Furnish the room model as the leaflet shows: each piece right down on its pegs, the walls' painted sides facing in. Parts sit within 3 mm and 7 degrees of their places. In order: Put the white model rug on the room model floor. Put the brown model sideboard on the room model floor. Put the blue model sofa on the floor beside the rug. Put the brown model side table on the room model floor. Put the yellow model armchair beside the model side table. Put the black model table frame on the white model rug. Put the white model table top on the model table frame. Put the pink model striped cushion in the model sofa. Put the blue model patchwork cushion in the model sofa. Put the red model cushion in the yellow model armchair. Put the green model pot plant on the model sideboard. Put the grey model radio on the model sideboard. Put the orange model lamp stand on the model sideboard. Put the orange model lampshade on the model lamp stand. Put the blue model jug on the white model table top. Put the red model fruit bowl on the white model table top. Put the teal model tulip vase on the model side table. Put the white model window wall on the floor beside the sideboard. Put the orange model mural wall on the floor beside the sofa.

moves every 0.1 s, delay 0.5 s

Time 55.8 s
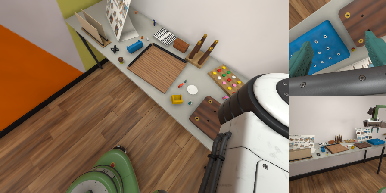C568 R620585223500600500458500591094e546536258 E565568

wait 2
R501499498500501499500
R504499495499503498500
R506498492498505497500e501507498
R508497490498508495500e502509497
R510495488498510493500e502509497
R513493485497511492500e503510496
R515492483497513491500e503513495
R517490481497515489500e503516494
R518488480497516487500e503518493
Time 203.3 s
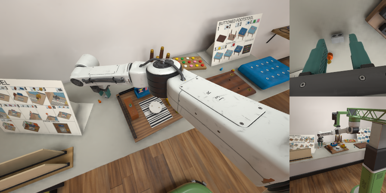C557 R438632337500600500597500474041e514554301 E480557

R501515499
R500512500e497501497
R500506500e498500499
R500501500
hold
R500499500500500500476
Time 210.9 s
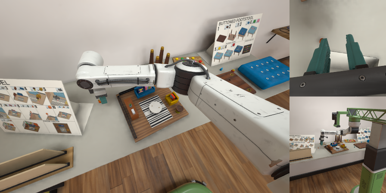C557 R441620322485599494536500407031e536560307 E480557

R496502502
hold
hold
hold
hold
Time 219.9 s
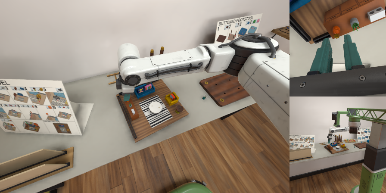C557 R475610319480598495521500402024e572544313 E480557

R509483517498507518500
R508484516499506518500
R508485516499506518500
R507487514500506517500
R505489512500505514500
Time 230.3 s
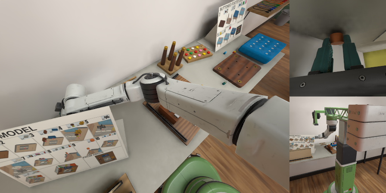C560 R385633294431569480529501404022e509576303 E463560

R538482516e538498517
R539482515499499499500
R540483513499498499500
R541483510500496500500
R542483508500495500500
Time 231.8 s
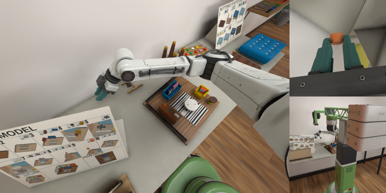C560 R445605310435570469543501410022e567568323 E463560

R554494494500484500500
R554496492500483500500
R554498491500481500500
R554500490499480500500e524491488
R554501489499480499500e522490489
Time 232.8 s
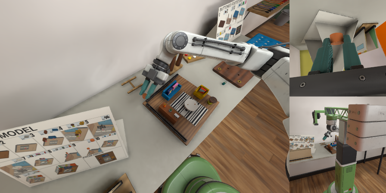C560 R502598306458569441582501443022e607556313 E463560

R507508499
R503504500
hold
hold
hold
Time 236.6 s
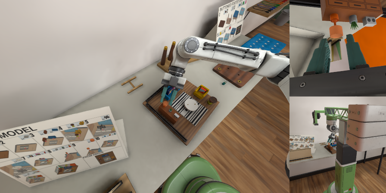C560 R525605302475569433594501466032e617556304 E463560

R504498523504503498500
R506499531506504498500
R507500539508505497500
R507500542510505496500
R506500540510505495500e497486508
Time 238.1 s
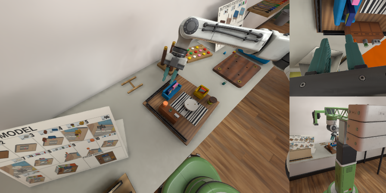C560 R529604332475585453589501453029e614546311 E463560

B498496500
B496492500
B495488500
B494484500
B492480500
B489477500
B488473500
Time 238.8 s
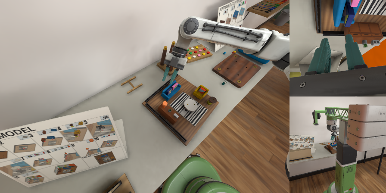C560 R530604332475585453589501454029e614546310 E463560

B487469500
B486466500
B484464500
B483461500
B482459499
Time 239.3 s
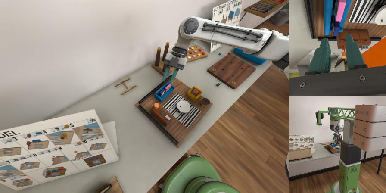C560 R530604332475585453589501454029e613546310 E463560

B482457499
B481455500
B480454500
B480453500
B480453500
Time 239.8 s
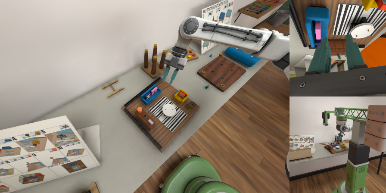C560 R530604332475585453589501454029e612546310 E463560

B480453500
B480453500
B480453500
B480454500
B480455500
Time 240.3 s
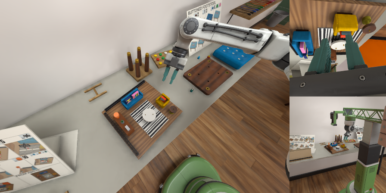C560 R530604332475585453589501454029e612546310 E463560

B481457499
B483459499
B484461500
B484464500
B485467500
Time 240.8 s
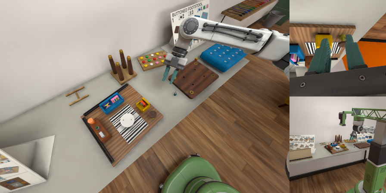C560 R529604332475585453589501454029e612546310 E463560

B487470500
B489473500
B490476500
B491480500
B493484500
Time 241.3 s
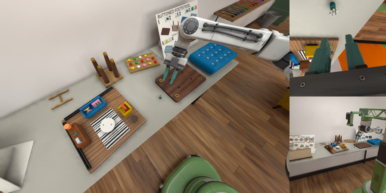C560 R529604332475585453589501454029e612546310 E463560

B495488500
B497492500
hold
hold
hold
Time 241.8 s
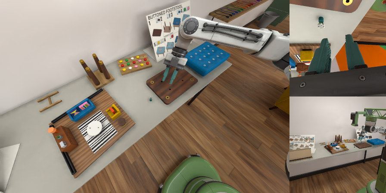C560 R529604332475585453589501454029e613546310 E463560

hold
hold
E512499
E538497
E571494
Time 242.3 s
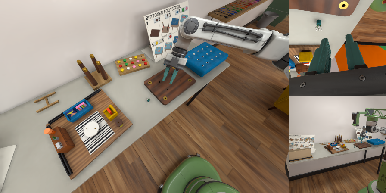C560 R529604332475585453589501454029e614546310 E463560

E597492
E606491
E594492
E564495
hold
hold
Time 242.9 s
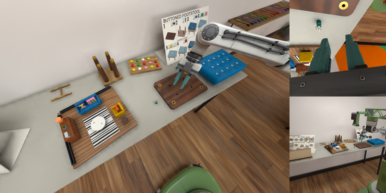C559 R548604325466585459578501438029e627546287 E474559

hold
hold
hold
hold
R505502506501501499500
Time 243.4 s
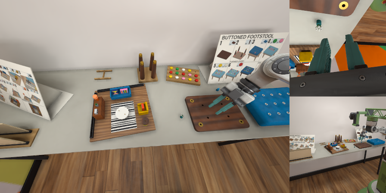C557 R580605299453585475548501412029e638547233 E497557

R512505513501502497500
R520509522502503495500
R527513530503504493500
R532515535504505491500e495496517
R534516537505506490500e494496519
R535516538506507488500e493497520
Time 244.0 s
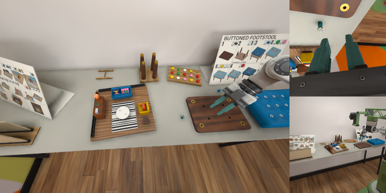C557 R582605300453585476546501411029e638547233 E497557

R535517538505508487500e492498519
R535517538505508487500e490499522
R535518538505507487500e488501524
R534519538504507487500e485501526
R533520537503507488500
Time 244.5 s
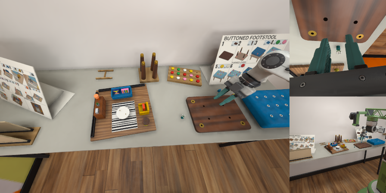C557 R597613317465592486538500408029e635546241 E497557

R532519536503506489500
R529519532503505490500
R521514523502504492500
R513508514502503494500
R507503507501502496500
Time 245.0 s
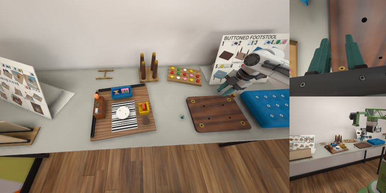C557 R615623337485599496526500403029e629546254 E497557

R503502503501501498500
hold
hold
hold
R500503501500501500500
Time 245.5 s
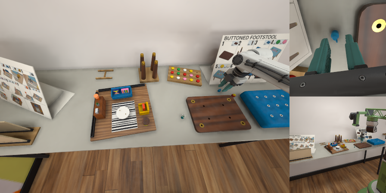C557 R627630349499600500518500402029e619549267 E497557

R500508502500502500500
R499513502
R500515501500501500500
R500513500
R500509500
hold
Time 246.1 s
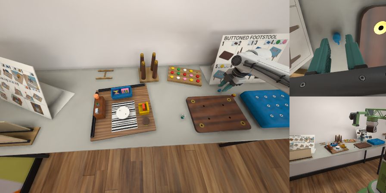C557 R627631350500600500517500401029e618550267 E497557

hold
R500500500
R500500500500500500480
hold
hold
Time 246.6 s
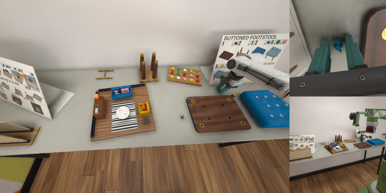C557 R627637351500600500516500401029e615553269 E497557

hold
hold
hold
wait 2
R497493499e504493499
R492487499500501500500
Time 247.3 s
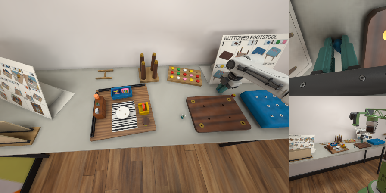C557 R627638351500600500516500401016e614554269 E497557

R479482498500502500500
R465481497500502500500
R456480496500502500500
R452481494500502500500e506491498
R450482494500502500500e503490501
R451483492499502501500e500492503
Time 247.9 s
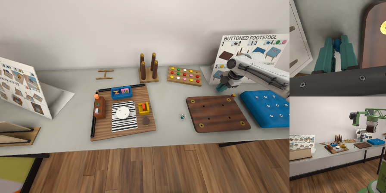C557 R625635350500600500514500401015e616552269 E497557

R451484492499502501500e498494504
R450484492500502500500e496495506
R450486491500502500500e494497508
R450487490e492497510
R450488489499502501500e491498510
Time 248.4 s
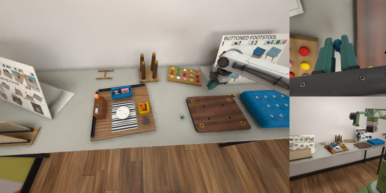C557 R600625348501600501511501401015e620547266 E497557

R449488489e488498513
R449490488500502500500e487500513
R449491487e485501514
R450492486500502500500e483501515
R450493486e480500517
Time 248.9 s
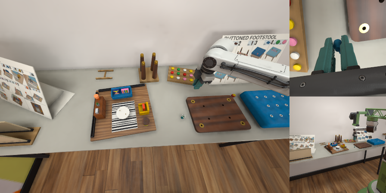C557 R573617343500600500508500400015e618545269 E497557

R450494486500502501500e478502517
R450495485e477501517
R450497484500501500500
R450498484500502500500
R450499484
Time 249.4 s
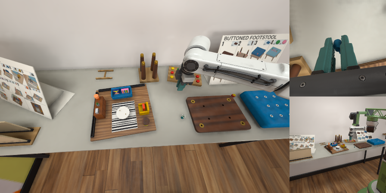C557 R546612336500600500504500400015e610544277 E497557

R450501483500502500500
R450502483e464503516
R450503483500501501500e464503514
R451505482500501501500e462506512
R451507481e460508510
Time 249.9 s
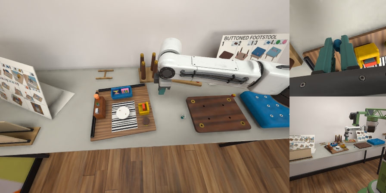C557 R519610328500600501501501400015e597546286 E497557

R451508482500501500500e459508508
R453509482500502500500e458508506
R456511482e461507504
R461510483500501501500
R472508488
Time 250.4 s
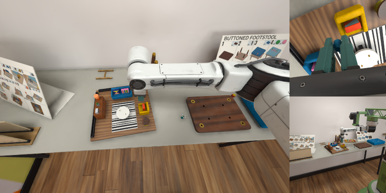C557 R493612318500600500498500400015e577549294 E497557

R483506492
R492503496
R496501498
hold
hold
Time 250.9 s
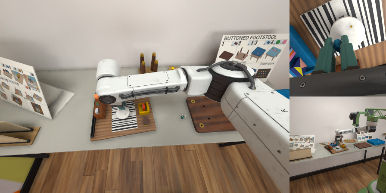C557 R470617309500600500496500400015e556552296 E497557

hold
R501503500
R502506499500501499500
R501507499
R500506500
R500506500
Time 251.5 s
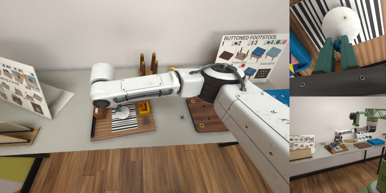C557 R466619307500600500496500400015e551554296 E497557

R500506500
R500505500
R500504500
hold
R500501499
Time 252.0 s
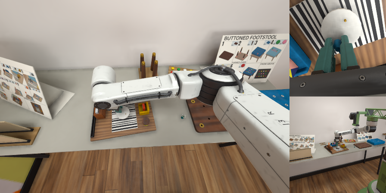C557 R466622307500600500495500400015e551555296 E497557

hold
hold
R500501500500499500510
hold
R500501500500500500500
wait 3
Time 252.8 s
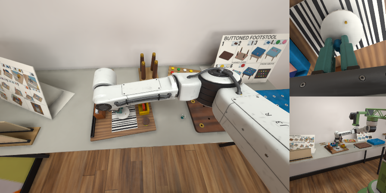C557 R466624307500600500495500400015e551557295 E497557

R500495499
R500489499
R500485500
R501485500
R501489500
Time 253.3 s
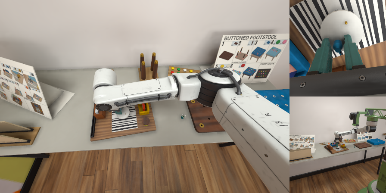C557 R466624307500600500496500400025e551557295 E497557

R500494500
hold
hold
hold
R507497502500500500506e506496501
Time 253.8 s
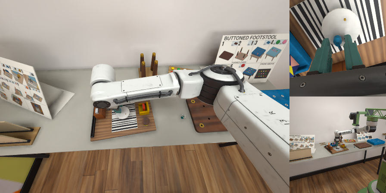C557 R467619307500600500496500400025e552555296 E497557

R516494504500501499500e513492502
R529491507500501498500
R539490508500501497500
R547490510500501497500
R550491511499501497500e541491495
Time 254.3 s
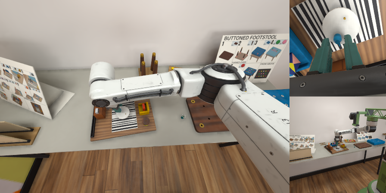C557 R467617307500600500496500400025e552554296 E497557

R552493511499502497500e541491493
R552495511500502496500e540491491
R551496511500501496500e536492490
R551496511499501496500e536492488
R552497510499502496500e534492487
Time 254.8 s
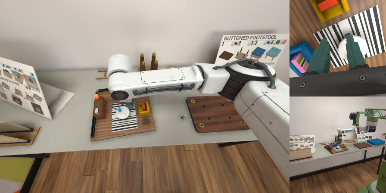C557 R486613311504600500494501400031e565551296 E497557

R552498510500502496500e534492485
R552499510500502497500e534492483
R552500510499502497500
R552500510499501496500
R552501510500501496500
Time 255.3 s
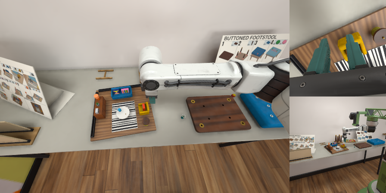C557 R513610318510599499491500400031e586546291 E497557

R552501509500502496500e525493482
R552502509500502497500e523490483
R551502510500501497500e521491483
R552503509499501496500
R552503509499502496500
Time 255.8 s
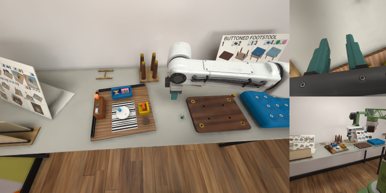C557 R541610323517599498488500401031e604542282 E497557

R552504509500502497500
R552505509500501497500
R552505509500501497500e512495487
R552505509500501497500e510494489
R552505509500501497500
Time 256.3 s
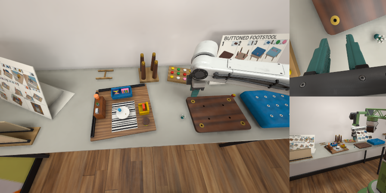C557 R569612328523597496485500401031e616539272 E497557

R551506509500501497500
R551506508500502497500
R551506508e504500495
R551506508499501498500e501501499
R552506508499501497500e499502501
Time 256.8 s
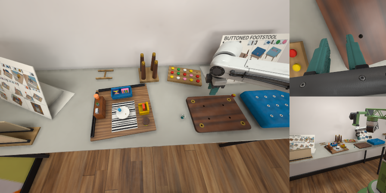C557 R597615333527596495483500401031e623537265 E497557

R550507509500501497500e498504501
R548507508e497505503
R543507506500501498500e495506505
R531504505
R518503503
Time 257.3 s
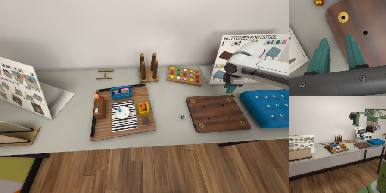C557 R625618338531595493480499402031e625538261 E497557

R509501502
R504501501
hold
hold
hold
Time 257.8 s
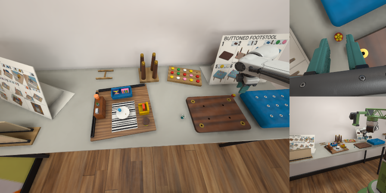C557 R647622341534594492479500402031e623540264 E497557

R500500499501497504500
R499500499502495509500
R498500498502493512500
R497501499502492514500
R498503499502493514500
R498506499502493513500
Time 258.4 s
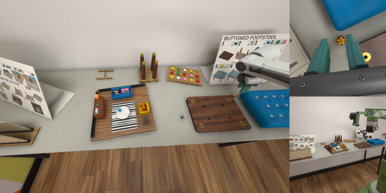C557 R648622342534594493479500402031e623541264 E497557

R498515499501495508500
R500523499
R500527500e492513507
R500526500
R500519500
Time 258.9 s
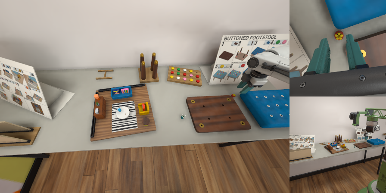C557 R647623341514599499491500400031e626542260 E497557

R500513499
R500506500
hold
hold
R500499500500500500484
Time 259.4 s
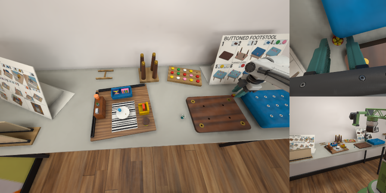C557 R647634341507600500495500400031e623549262 E497557

hold
hold
hold
hold
hold
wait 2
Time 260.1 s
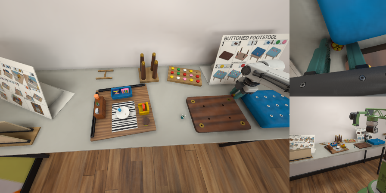C557 R647638341507600500495500400031e621551262 E497557

R500492500500500500490
R500483500
R500474500
R500470499e510481495
R500467499e510479495
R500469500e507481496
